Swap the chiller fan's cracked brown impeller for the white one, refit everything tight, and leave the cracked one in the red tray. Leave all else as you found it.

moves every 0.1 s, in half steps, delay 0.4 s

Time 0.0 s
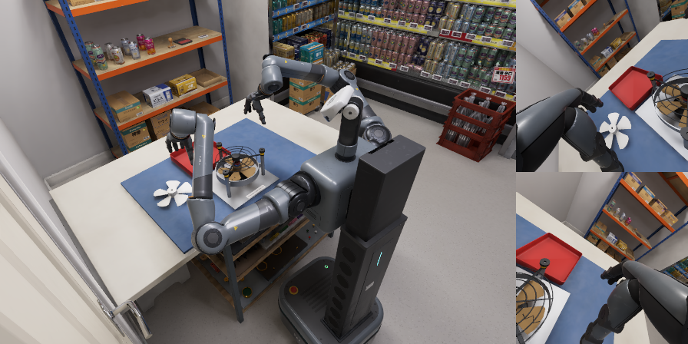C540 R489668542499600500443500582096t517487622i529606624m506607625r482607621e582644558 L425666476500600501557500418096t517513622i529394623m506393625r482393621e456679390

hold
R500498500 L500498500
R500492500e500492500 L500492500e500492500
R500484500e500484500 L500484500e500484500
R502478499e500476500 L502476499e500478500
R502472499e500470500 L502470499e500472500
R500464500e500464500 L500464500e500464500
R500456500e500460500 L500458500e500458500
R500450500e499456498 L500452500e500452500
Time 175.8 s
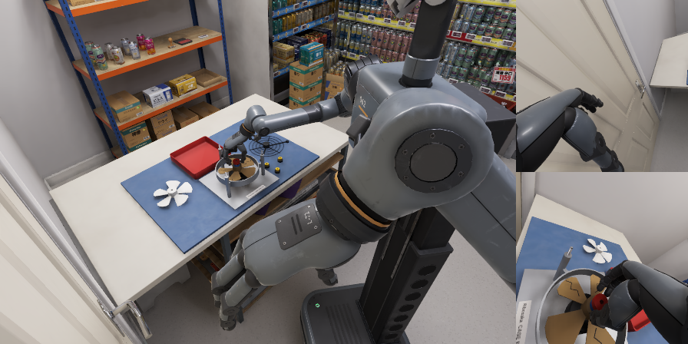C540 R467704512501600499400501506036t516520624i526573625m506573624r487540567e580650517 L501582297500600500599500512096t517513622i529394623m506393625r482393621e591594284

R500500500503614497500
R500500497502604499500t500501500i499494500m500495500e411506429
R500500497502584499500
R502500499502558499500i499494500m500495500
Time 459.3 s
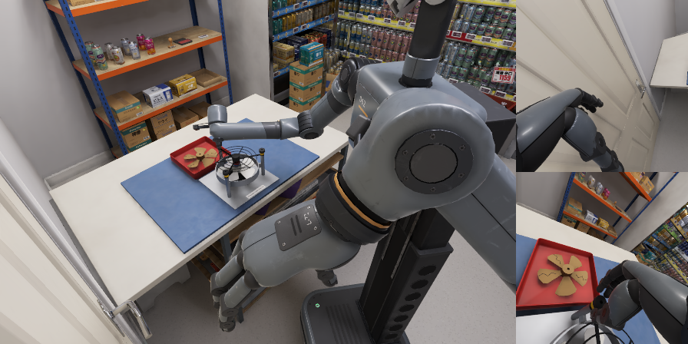C540 R449696532501600501476500597030t517523624i526570624m506570625r487540566e541656498 L501581297500600500599500512096t517513622i529394623m506393625r482393621e591594284

R500498500498392501500
R500498500497394500500
R500498500497400500500
R498498501497404500500
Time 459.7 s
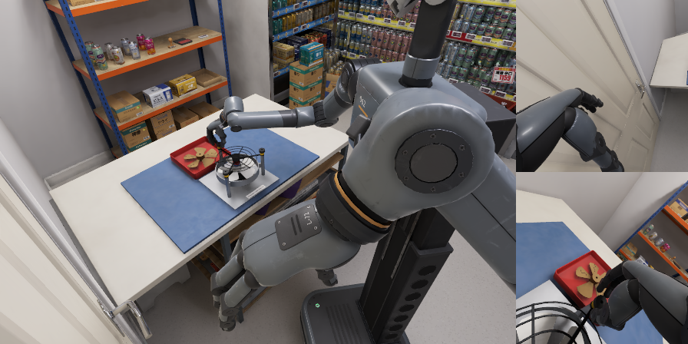C540 R448695532502600501413501550030t517523624i526570624m506570625r487540566e557652512 L501581297500600500599500512096t517513622i529394623m506393625r482393621e591594284

R500498503497402500500
R501496502497400500500
R501496502498396501500m500499500
R502496499497404500500t500505500i500496500m500495500
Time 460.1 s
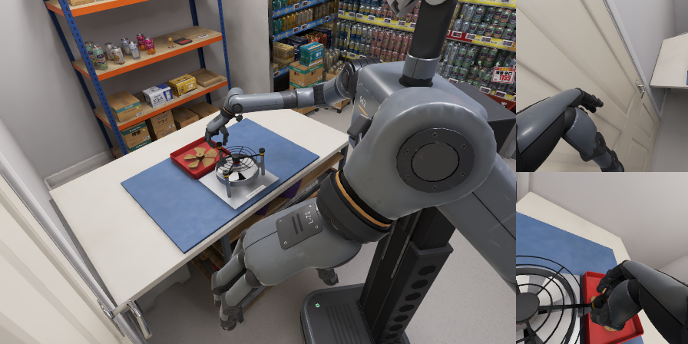C540 R448695532502600502403502475030t517523624i526570624m506570625r487540566e558640524 L502581297499600500599500512096t517513622i529394623m506393625r482393621e591594284

R500496497497424500500
R500496497497452500500t500505500i500496500m500495500
R502498499499478498500t500499500i500496500m500495500
Ri500496500m500495500
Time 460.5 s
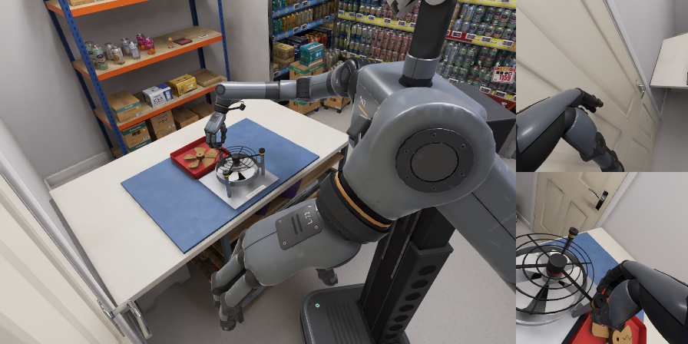C540 R448696532500600502446502416030t517523624i526570624m506570625r487540566e542632523 L501581297499600500599500512096t517513622i529394623m506393625r482393621e591594284

Ri500496500m500494500
R500498500500516500500i500496500m500499499
R498500501500540500500i500496500m500500499
R500500503500568500500i500498500
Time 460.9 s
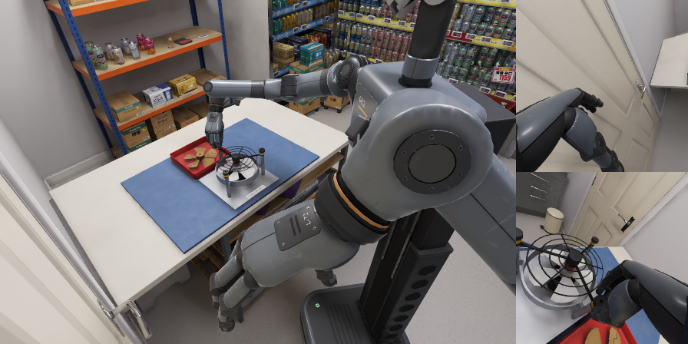C540 R449696531500600500474500403021t517526624i525564624m506563625r487540566e527627517 L501581296500600500599500512096t517513622i529394623m506393625r482393621e591594284

R501500502500592500500t500509498i500498499m500495499
R501500502500602500500t501516496i500494497m500492497r500500497
R497500500500600500500t502519495i499491497m500489496e586534510
R494500500500600500500r500500497e567546489
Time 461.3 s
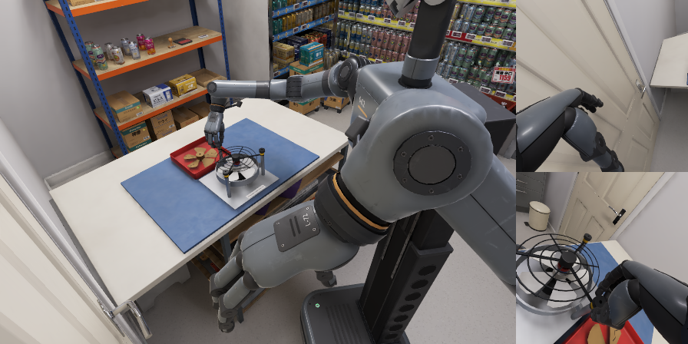C540 R448696531501600501455501411020t517524624i525561625m506562624r487540566e532630520 L501582296500600500599500512096t517513622i529394623m506393625r482393621e591594284

R496498501500600503500r500500497
R497498500501600502500e531554462
R497498500501604502500r500500497
R497498503501608502500r500500497
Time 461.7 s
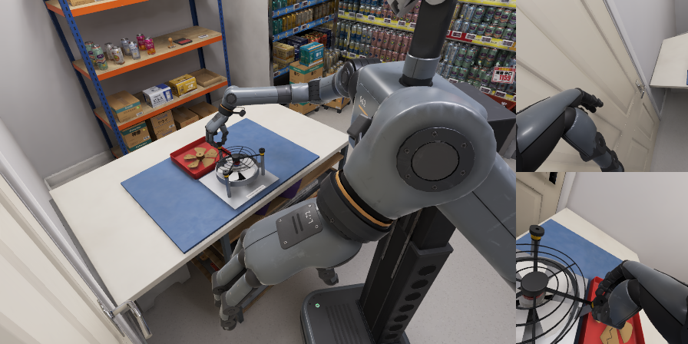C540 R448695532502600500407502464016t516528623i525561624m506561625r487541564e553636525 L502581297500600500599500512096t517513622i529394623m506393625r482393621e591594284

R498498501503610500500
R498498501503610500500r500501498
R498498501503610500500
R500498503502610499500
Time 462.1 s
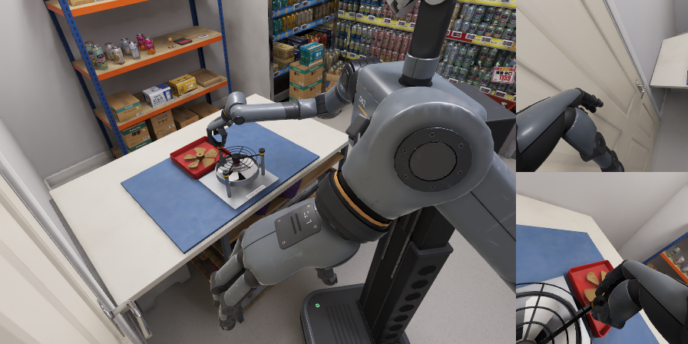C540 R448695533501600499408501539016t517527623i525560624m506560625r487541560e560648518 L501581297500600500599500512096t517513622i529394623m506393625r482393621e591594284

R501498502502610499500r500501499
R500498500502604499500e403476444
R500498500503584497500
R500496500502560499500t502512497i500495498m500494497
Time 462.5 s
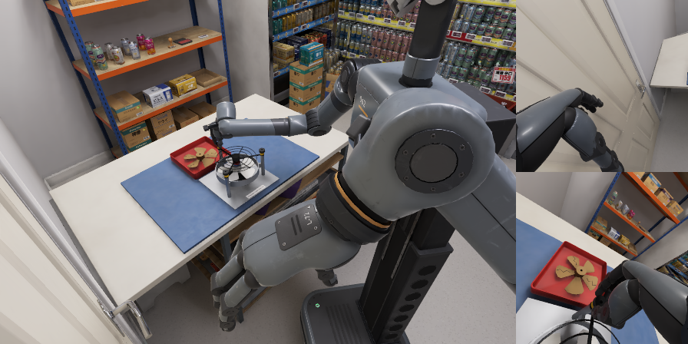C540 R448696533500600499465501594016t517527623i525560624m506560625r487541558e549656503 L501581296500600500599500512096t517513622i529394623m506393625r482393621e591594284

R499496498502532499500t501503500i500499500m500498500
R499498498t500499500i500501500m500501500
Rt501499500i500502500m500501500
R499498498499500498500t501499500i500502500m500502500
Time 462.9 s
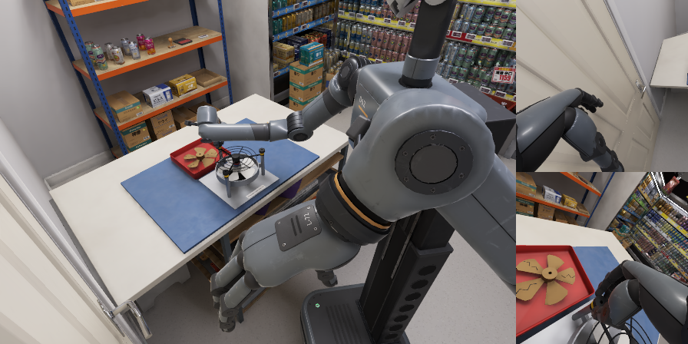C540 R449696532500600500532500595016t516527623i525560624m506560625r486542557e531653491 L501582296500600500599500512096t517513622i529394623m506393625r482393621e591594284

Rt501498500i500503500m500502500
Rt500495500i501508500m500509499r500499503
Rt500496500m500509499r500499505
Rt500499500m500506499r500499505
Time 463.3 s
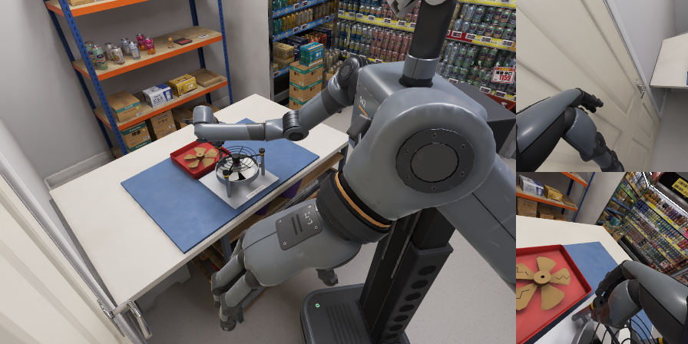C540 R449696532500600501540499592021t516525624i525562625m506562625r486542557e527651489 L502581297500600500599500512096t517513622i529394623m506393625r482393621e591594284

Rt500502500m500501500r500499505
Rr500499505
hold
hold
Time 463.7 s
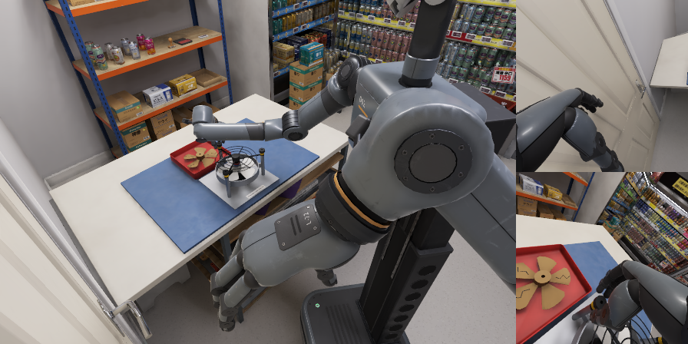C540 R449696532501600500540500592033t517521624i526569625m506571625r487541561e526650489 L501581297500600500599500512096t517513622i529394623m506393625r482393621e591594284

R502502499500476500500
R502502499500446500500
R503502500500420500500
R503500500500402500500e591522559
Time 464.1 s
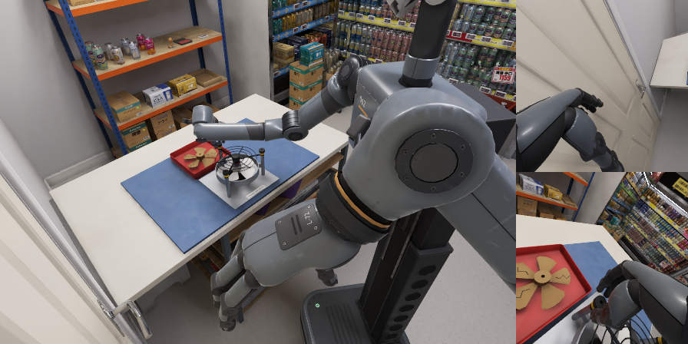C540 R449696532501600500540500592031t517523624i526570625m506571625r487540566e526650489 L501581297500600500599500512096t517513622i529394623m506393625r482393621e591594284

R502500499500394500500
R499498498499390498500
R499498498499390498500
R499498498498392501500e560468572
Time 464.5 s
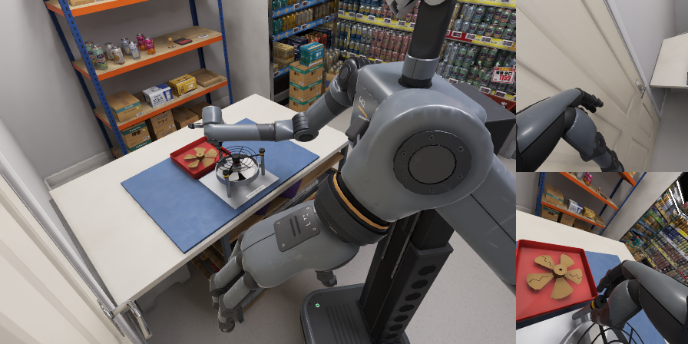C540 R449696532501600500496500600031t517523624i526570625m506571625r487540566e536655494 L501582296500600500599500512096t517513622i529394623m506393625r482393621e591594284

R499500498498392501500
R500498500497392500500
R500498500496396501500
R500498500496400501500
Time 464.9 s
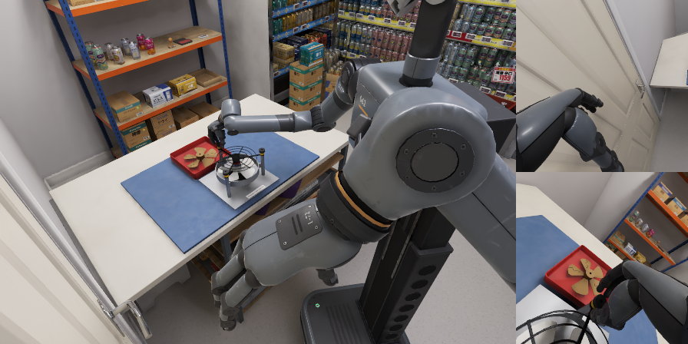C540 R448695532502600501425501566031t517523624i526570625m506571625r487540566e554655507 L501581297500600500599500512096t517513622i529394623m506393625r482393621e591594284

R498498501497402500500
R500498503497402500500
R501496502498398501500
R500496500498396501500t500501500
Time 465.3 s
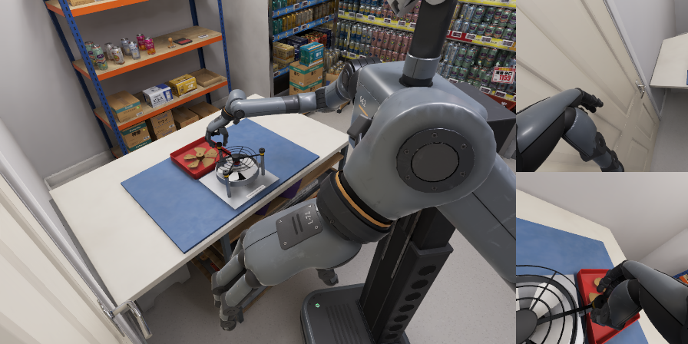C540 R448696532501600501400501493031t517523624i526570625m506571625r487540566e560643522 L502581297500600500599500512096t517513622i529394623m506393625r482393621e591594284

R500496500497406500500t500505500i500495500m500495500
R502496499497424500500t500505500
R502496499499452498500t500505500i500495500m500495500
R502496499499478498500t500499500i500495500m500495500
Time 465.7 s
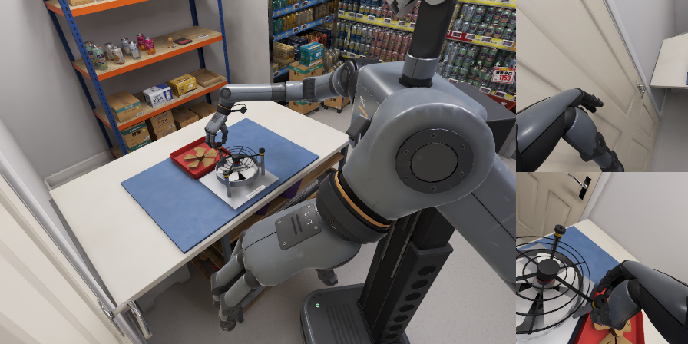C540 R449696532501600502432502427031t517523624i526570625m506571625r487540566e548634525 L501581297499600500599500512096t517513622i529394623m506393625r482393621e591594284

Ri500495500m500495500
Ri500495500m500495500
R500498500502516499500i500495500m500500499
R498500501502540499500
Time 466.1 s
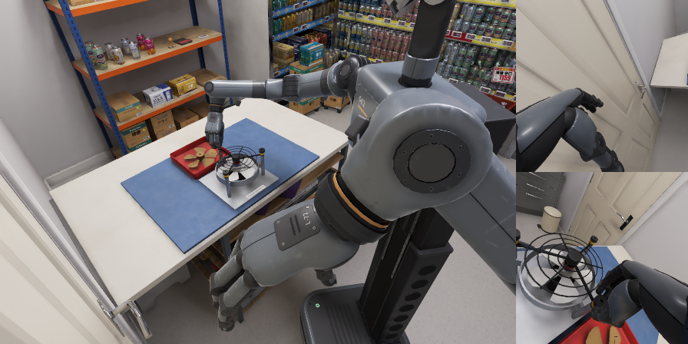C540 R449696531500600500473500404022t517527624i525565625m506565625r487540566e529628518 L501582297500600500599500512096t517513622i529394623m506393625r482393621e591594284

R498500501500568500500t501509498i500497499m500496498
R500500503500592500500t501516496i500495497m500492498r500500497
R500500503500602500500t502521494i499492496m500490497
R497500500500604500500i499490497r500500497e592540508
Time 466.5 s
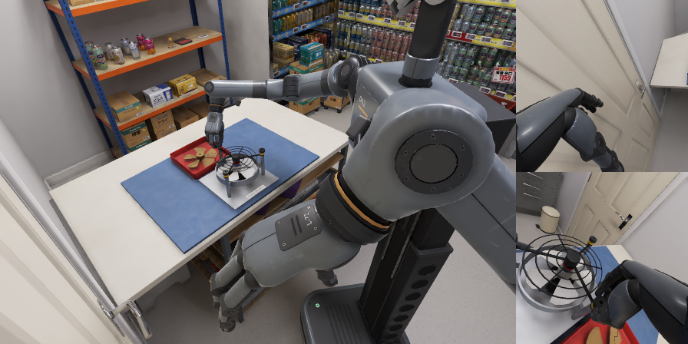C540 R449696531501600501466501406020t517524624i525560625m506562625r487540566e529628518 L501582296500600500599500512096t517513622i529394623m506393625r482393621e591594284

R497500500500604503500t502517495i499490497r500500497e572554485
R497498500500602503500r500500497
R497498500501600502500r500500497e527556461
R497498500501604502500r500500497
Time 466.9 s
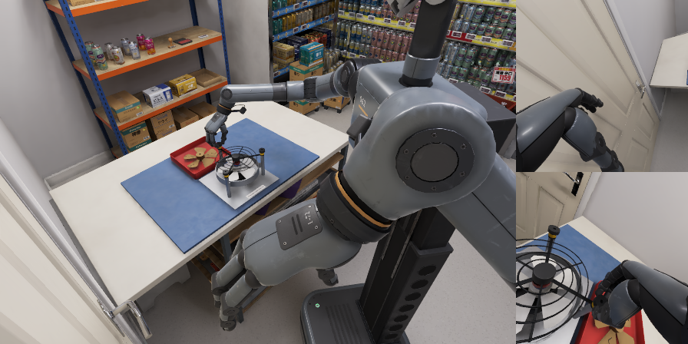C540 R448695532502600501415502448016t516528623i525561624m506561624r487540564e549634525 L502581297500600500599500512096t517513622i529394623m506393625r482393621e591594284

R498498501501608502500
R498498501503610500500
R498498501503610500500t503517495r500501498
R500498503502608499500
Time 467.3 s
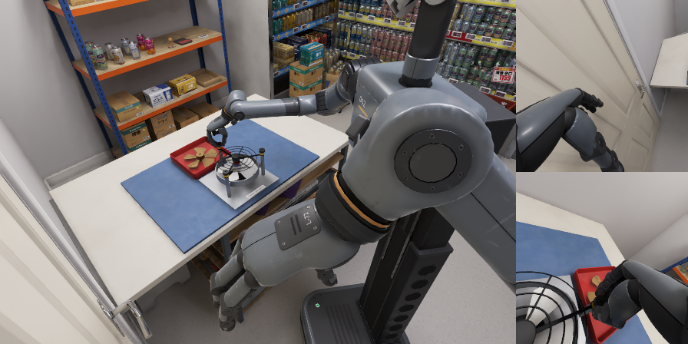C540 R448695532501600500402501521016t516528623i525560625m506561624r487540560e560645520 L501581297500600500599500512096t517513622i529394623m506393625r482393621e591594284

R500498503502610499500
R501498502502610499500t503518495m500491496r500502499e405486437
R503498500502602499500
R502498499502584499500
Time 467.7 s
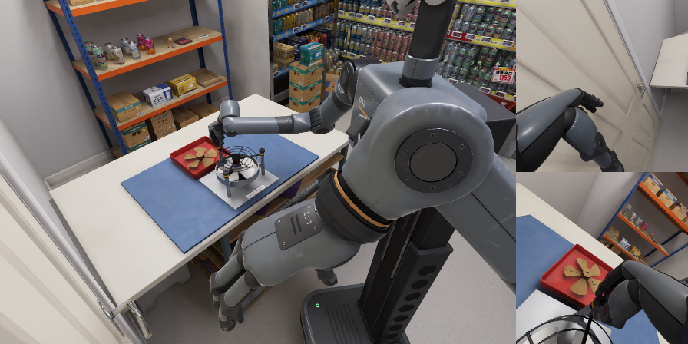C540 R448696533500600499448500586016t516528623i525560625m506561625r487541558e553656505 L501581297500600500599500512096t517513622i529394623m506393625r482393621e591594284

R502498499502558499500t501511497i500495498m500495498
R502496499500528497500t500502500i500499500m500499500r500499500
R502498499500508497500t500499500i500501500m500501500
R502498499t500499500i500501500m500501500
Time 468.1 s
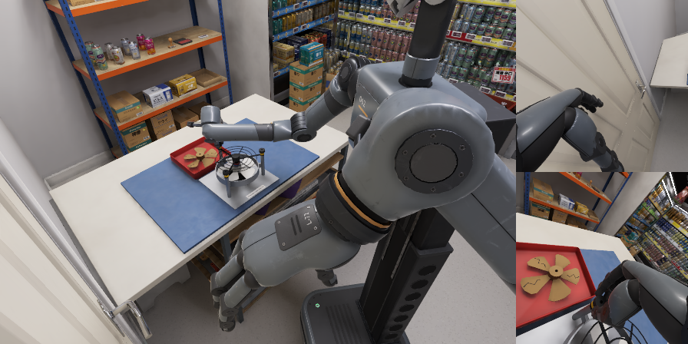C540 R449696532500600500522500598016t517527623i525560625m506561624r486543556e534654493 L501581296500600500599500512096t517513622i529394623m506393625r482393621e591594284

Rt500498500i500502500m500502500
Rt500498500i500502500m500502500
Rt501495500i501509500m500508500r500499503
Rt501497500i501510500m500507500r500499505
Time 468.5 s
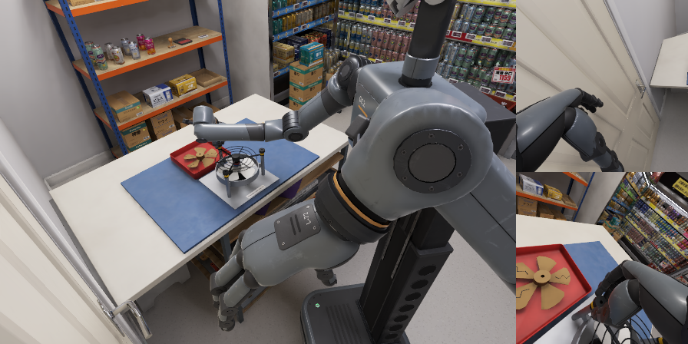C540 R449696532501600501540499592020t516525624i525561625m506562625r487542556e526651489 L501581297500600500599500512096t517513622i529394623m506393625r482393621e591594284

Rt501500500i501506500r500500507
Rt500502500i500501500r500499506
Rr500499505
hold
Rr500500502
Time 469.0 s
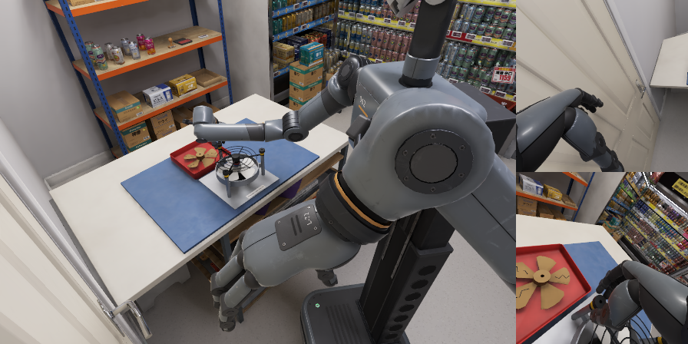C540 R449696532501600501540499592031t517521624i526570625m506569625r487541559e526651489 L501581296500600500599500512096t517513622i529394623m506393625r482393621e591594284

hold
hold
R498500501500476500500
R498500501500448500500
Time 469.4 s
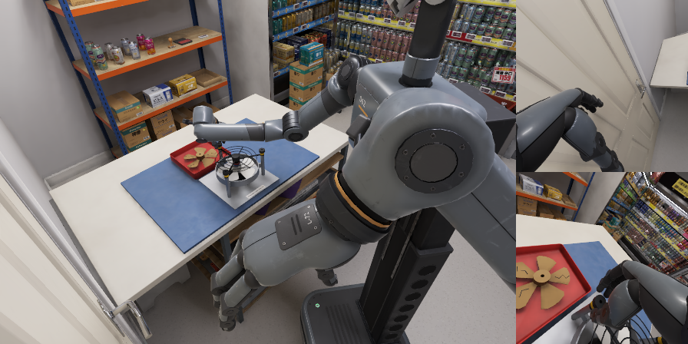C540 R449696532501600501540499592031t517523624i526571625m506570625r487540566e526651489 L501581297500600500599500512096t517513622i529394623m506393625r482393621e591594284

R500502500500420500500
R500500500499402498500e591524559
R502498499499392498500
R500498497498390501500
R499500498498390501500
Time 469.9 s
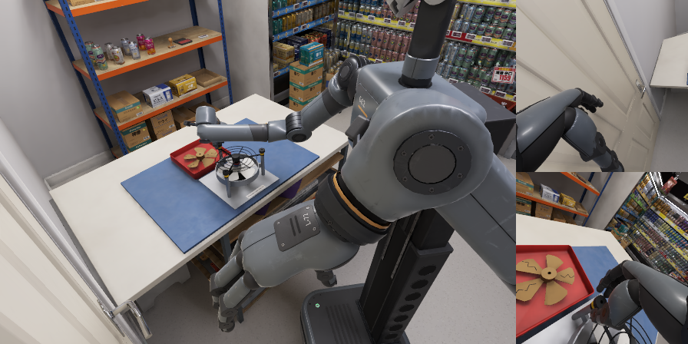C540 R449696532501600501522499598031t517523624i526571625m506570625r487540567e531653491 L501582296500600500599500512096t517513622i529394623m506393625r482393621e591594284

R499500498498390501500e560468572
R499498498497390500500
R499498498497392500500
R499498498498394501500
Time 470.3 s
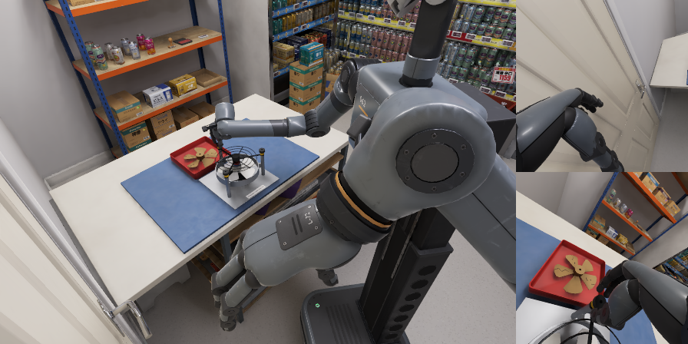C540 R449696533501600501449500586031t517523624i526571625m506570625r487540567e550656503 L502581297500600500599500512096t517513622i529394623m506393625r482393621e591594284

R500498500498396501500
R501498502497398500500
R500496503497398500500
R501496502497394500500
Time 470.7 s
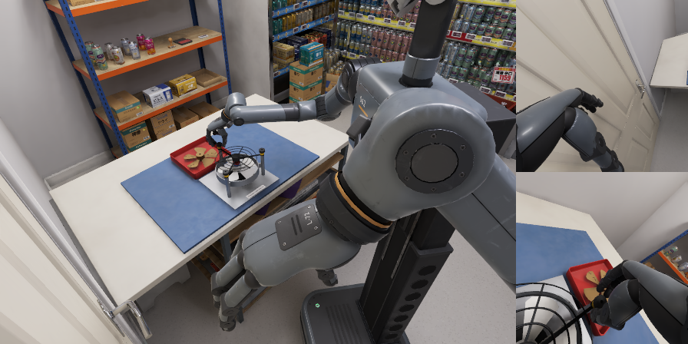C540 R448695532502600501402502521031t517523624i526571625m506570625r487540567e560647518 L501581297500600500599500512096t517513622i529394623m506393625r482393621e591594284

R500498500497394500500t500502500i500497500m500498500
R500496500497408500500t500505500i499494500m500494500
R499496498497428500500t500505500
R502496499499458498500t500505500i499494500m500494500
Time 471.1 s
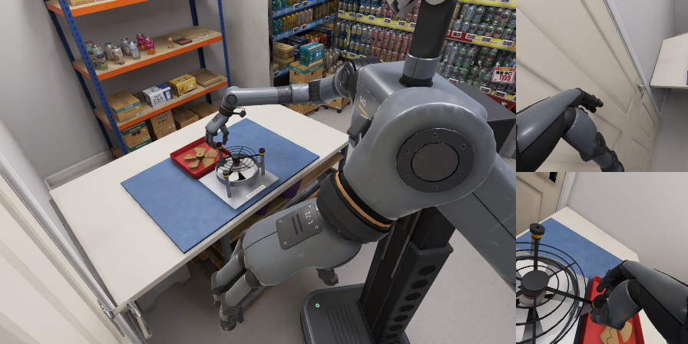C540 R448696532502600502410502456031t517523624i526571625m506570625r487540567e551636525 L502581297499600500599500512096t517513622i529394623m506393625r482393621e591594284

R503496497499484498500t500499500i499494500m500494500
R502498499i499494500m500494500
Rt500507499i500497499m500497499
Rt502527491i499489495m500490494r500500498
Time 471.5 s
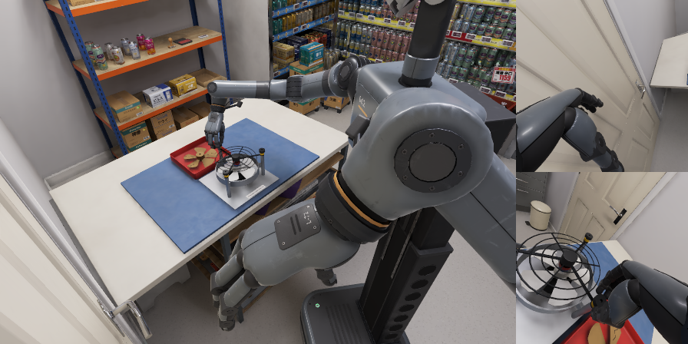C540 R448696531500600501467501406022t517527624i525566625m506566625r487540567e530629518 L501581297500600500599500512096t517513622i529394623m506393625r482393621e591594284

Rt505543480i498481491m500482489r500500497
R500498500500502500500t507549473i498476489m500477487
R499498498500518500500t507547474r500500497
R499498498500540500500r500500497
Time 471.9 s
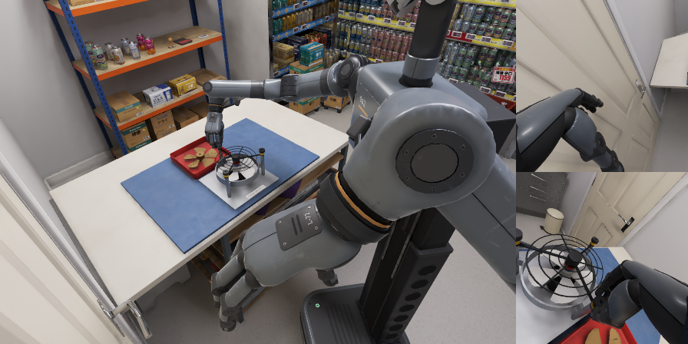C540 R449696531501600500474500403019t517526624i525561625m506561626r487540567e526627516 L502581296500600500599500512096t517513622i529394623m506393625r482393621e591594284

R499498498501566502500r500500497
R497498500500584500500i498476489r500500497
R497498500500594500500
R496498501500598500500t510546474m500477487r500501497
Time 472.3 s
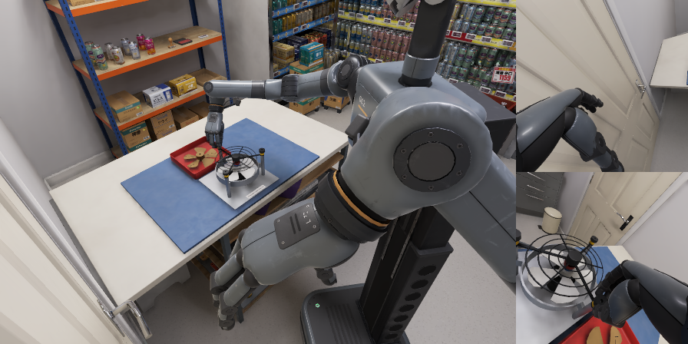C540 R449696531501600500469501405014t516530623i525560624m506561624r487540563e529628518 L501581297500600500599500512096t517513622i529394623m506393625r482393621e591594284

R494496500501582502500e562522507
R494496500500564503500
R494496500498556501500r500501499
R494496500500552500500
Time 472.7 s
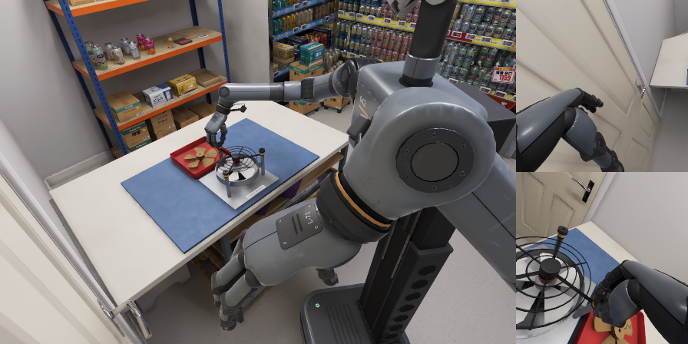C540 R449696532502600501421502438014t515530623i525560624m506561624r487540560e548634525 L502581297500600500599500512096t517513622i529394623m506393625r482393621e591594284

R494496500501552502500
R494494500501552502500
R496494501500552500500t512547473r500501499
R494494502500554500500
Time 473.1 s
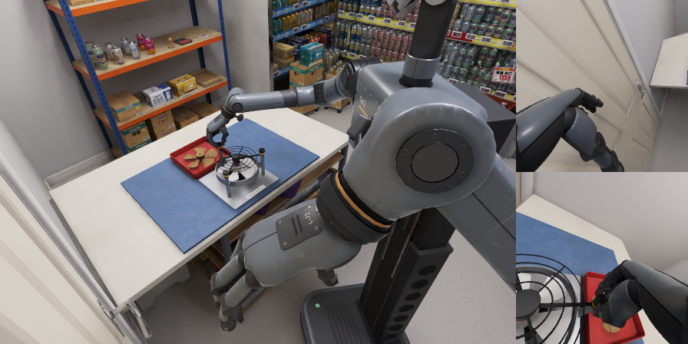C540 R448696532501600500401501486014t514530623i525560624m506561624r487542557e559639525 L502581297500600500599500512096t517513622i529394623m506393625r482393621e591594284

R495494504500554500500
R497494503500552500500
R497494503502542499500
R497494503502528499500
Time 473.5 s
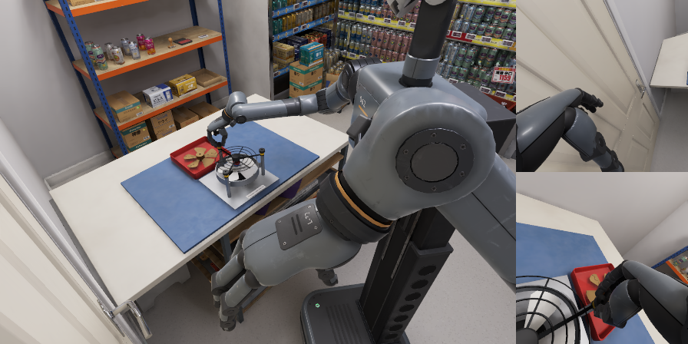C540 R448696532501600500403501524014t513530623i525559624m506561624r486542557e561645520 L501581297500600500599500512096t517513622i529394623m506393625r482393621e591594284

R500500500500500500500t515547473
hold
hold
hold
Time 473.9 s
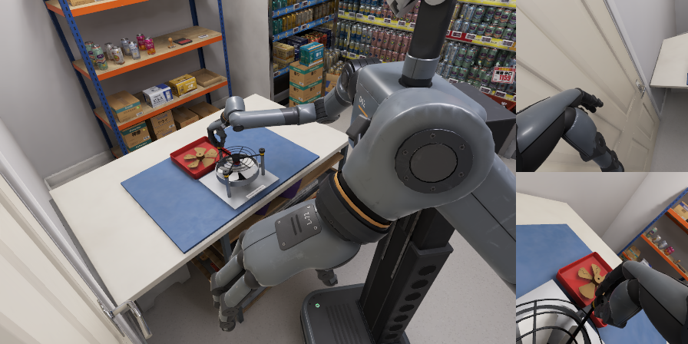C540 R448696532501600500418500557014t512530623i525559624m506561624r486543556e558651514 L501581296500600500599500512096t517513622i529394623m506393625r482393621e591594284

Rt515547473
Rt515547474i498478490
Rt508524492i499489496m500489495
Rt499500500i500499500m500499500
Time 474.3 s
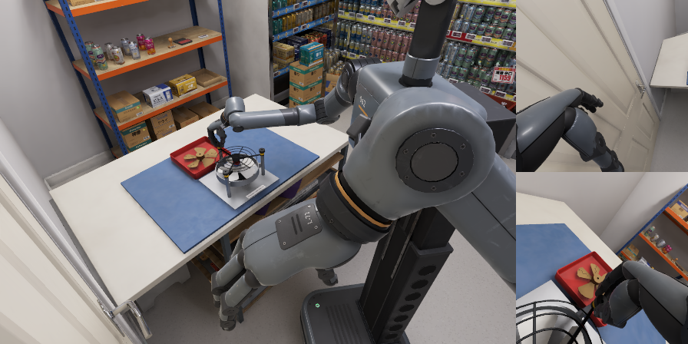C540 R448696532500600500417500556014t513530623i525559624m506561624r486543556e558651514 L501581297500600500599500512096t517513622i529394623m506393625r482393621e591594284

Rt499499500i500501500m500501500
Rt500499500i500502500m500501500
R503500500t501499499m500502499
Rt501498499i500503499m500503499
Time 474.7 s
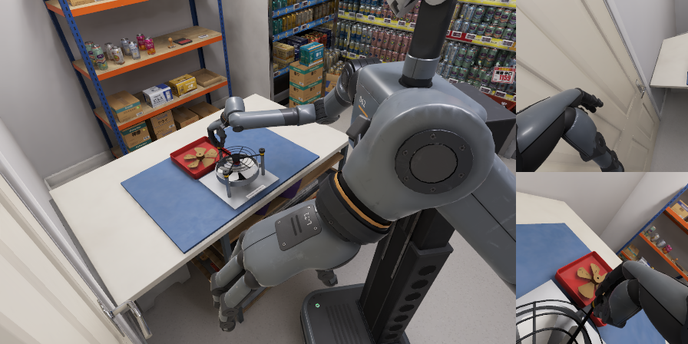C540 R448696532500600500417500556015t514529623i525559624m506561624r486543556e558651514 L501581297500600500599500512096t517513622i529394623m506393625r482393621e591594284

Rt503494500i501509500m500509500r500498504
Rt503496500i501510500r500499505
Ri501507500m500504500r500499505
Rt502501500i500501500m500499500r500499506
